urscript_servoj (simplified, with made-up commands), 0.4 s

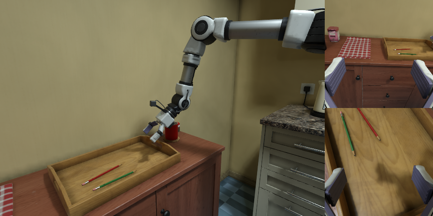R joints 105 29 92 119 -36 8, 648 -372 122, 68 32 -66, 44 -90 1, 96. L joints 121 48 101 82 -64 17, 597 344 320, 66 -75 -7, -75 -66 5, 96. Torso joints 797. Camera 522 342 412, 8 -97 -22, -100 -8 -2
right: servoj([1.8355, 0.5095, 1.5973, 2.0747, -0.6362, 0.1412])
right: rq_move(0)
left: servoj([2.1205, 0.8339, 1.7551, 1.4326, -1.1221, 0.2911])
left: rq_move(0)
set_torso([0.797])

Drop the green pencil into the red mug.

right: servoj([1.7013, 0.2779, 1.3281, 1.8332, -0.6512, 0.4624])
left: servoj([2.1209, 0.8345, 1.7554, 1.4308, -1.1233, 0.2912])
